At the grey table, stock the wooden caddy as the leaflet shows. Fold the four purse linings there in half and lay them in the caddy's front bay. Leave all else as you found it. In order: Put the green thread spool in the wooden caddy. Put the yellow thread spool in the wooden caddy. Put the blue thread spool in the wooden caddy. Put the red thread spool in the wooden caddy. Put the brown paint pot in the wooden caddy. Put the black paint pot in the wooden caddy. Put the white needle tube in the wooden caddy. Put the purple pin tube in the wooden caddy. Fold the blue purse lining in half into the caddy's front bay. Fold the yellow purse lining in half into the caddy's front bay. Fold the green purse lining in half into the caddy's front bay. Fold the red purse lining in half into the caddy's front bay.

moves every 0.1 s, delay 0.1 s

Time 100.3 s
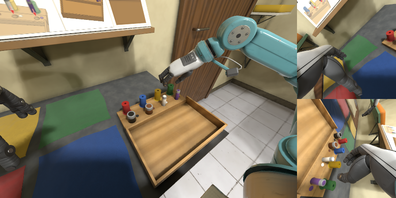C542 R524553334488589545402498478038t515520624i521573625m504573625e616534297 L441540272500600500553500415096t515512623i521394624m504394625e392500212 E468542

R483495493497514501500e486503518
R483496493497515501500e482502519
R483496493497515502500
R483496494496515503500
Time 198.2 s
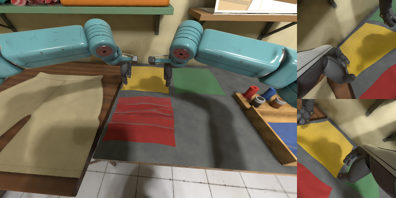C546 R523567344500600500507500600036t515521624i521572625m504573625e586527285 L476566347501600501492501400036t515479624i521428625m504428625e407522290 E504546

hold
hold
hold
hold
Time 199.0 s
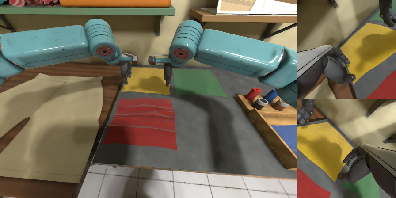C546 R523566346500600501507499600036t515521624i521572625m504573625e585528286 L476566349500600501492501400036t515479624i521428625m504428625e408522291 E504546

R502506540501502500500 L503506542
R502509538501502500500 L503508540501502500500
R503513534501502500500 L503512537e524506509
R502519528 L503519531501501500500
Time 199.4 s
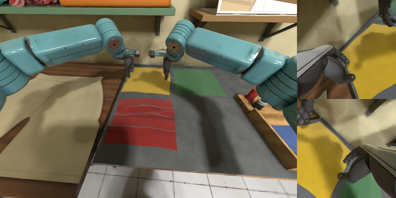C546 R524569361500600500510500599036t515521624i521572625m504573625e577530289 L477569366500600501490501401036t515479624i521428625m504428625e417526295 E504546

R501523521 L502524525
R501522512e492508501 L501522514
R501516504 L500516505
R500510500 L500510500
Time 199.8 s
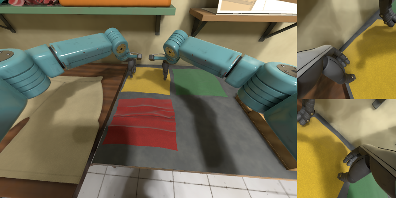C546 R525578370500600501511499599036t515521624i521572625m504573625e570533290 L478577376500600501489501401036t515479624i521428625m504428625e425530297 E504546

R500508500 L500508500
L500505500
R500502500 L500503500
hold
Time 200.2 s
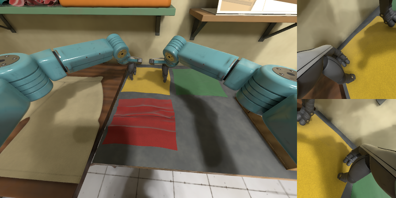C546 R525581371500600501511499599036t515521624i521572625m504573625e570535290 L478581376500600501489502401036t515479624i521428625m504428625e424532298 E504546

hold
Rt500505500i500496500m500495500 Lt500495500i500505500m500505500
hold
Rt500505500i500496500m500495500 Li500505500m500505500
Ri500499500m500499500 Lm500501499
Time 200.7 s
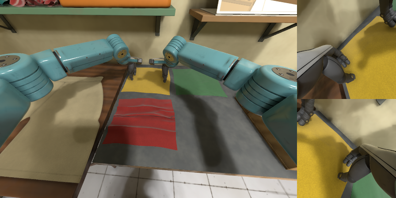C545 R525581371500600501511499599032t515522625i521569625m504569625e570535290 L478581376500600502489502401031t515478625i521431625m504431626e425532298 E504546

Rt501513497i500494499m500497499 Lt501489498i500506499m500503499
Rt502521494i500489497m500495498 Lt502482495i500509497m500505498
Rt502521494i500489497m500494498 Lt502483496i500509498m500505499
Rt501511497 Lt500504501i500495501m500498501
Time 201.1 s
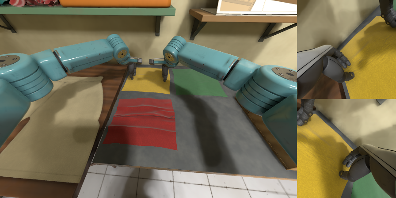C546 R525581371500600501511499599016t515533622i521562624m504565624e570535290 L478581376500600501489501401017t516469623i521439624m504435624e425532298 E504546

Rt499487504i500508503m500504502
Ri500510503m500505502 Lm500496502
Lt499505501i500496501m500498501
Rt499493502i500505501 Lt499504501i500499500
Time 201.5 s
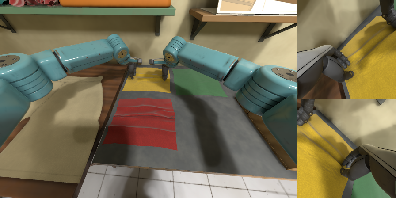C546 R525581371500600501511499599015t516533623i521562625m504565625e570535290 L478581376500600502489502401021t516470624i521435625m504434625e424532298 E504546

Rt499494502
Rt499494501 L500501500t499504501
Rt499493501i501500500
Rt499491501i500501500m500502500 Lt499507501i500497500m500497500
R500500499t499485501i500507500m500507500 L500499500t499513501i500493501m500493500
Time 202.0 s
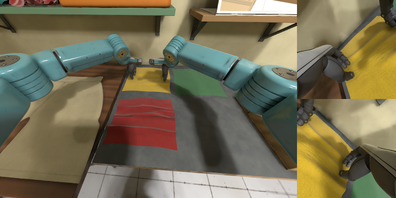C546 R525581371500600502511498599022t515529624i521567626m504566625e570535290 L478581376500600502489502401023t515472624i521434625m504433626e425532298 E504546

R500498499t499484500m500507500 L500497499t499514500i500493500
R500498500499500500500t500486500 L500497499499500500500t500511500i500496500
Rt500496500 Lt501501500
R499500501t501504500 L500500500t501496500
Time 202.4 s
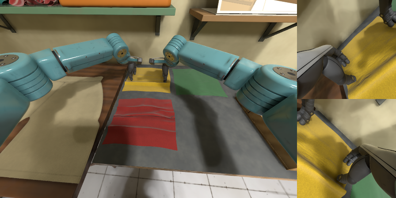C546 R525580370500600501511499599044t514514624i521574626m504573625e570535290 L478580376500600501489501401043t514485625i521427625m504427626e424531298 E504546

R500501501t501506500 L500502500
R500503500t500505500 L500504500t500497500
R500504500t500503500 L500504500
R500504500 L500503500
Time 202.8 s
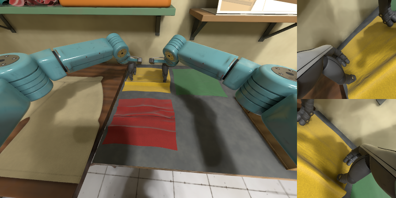C546 R525580371500600500511499599041t515518624i521574626m504574625e569535290 L478580376500600501489501401040t515482625i521427625m504427626e425532298 E504546

hold
Lt500499500
Rt500502500
Lt500498499
Rt500505500i500494500m500495500 Lt500494500i500505500m500506500
hold
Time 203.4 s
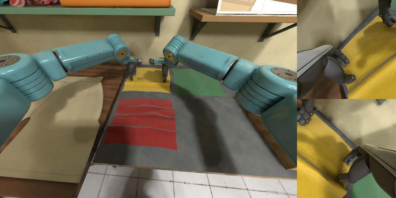C545 R524581371500600500511500599040t515519625i521574626m504574625e569535290 L478581376500600501489501401039t515481624i521427625m504426626e425532298 E504546

Rt500506500m500495500 Li500505500
Rt500506500 Lt500493499i500503500m500503499
Rt501511498i500493498m500497499 Lt501484496i500509498m500505498
Rt502521495i499487497m500494498 Lt502479495i500512497m500506498
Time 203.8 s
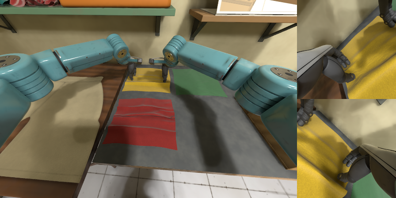C545 R524581371500600500511500599033t515520625i521568625m504568625e569535290 L478581376500600501489501401028t515476625i521433625m504433625e425532298 E504546

Rt502523494i499487496m500494498 Lt501487497i500507498m500504499
Rt500499500i500506501m500502501 Lt500498500i500502500
Rt499489503i501511503m500505502 Lt499514504i500490503m500495502
Rt499488503m500506502 Lt499514503m500494502
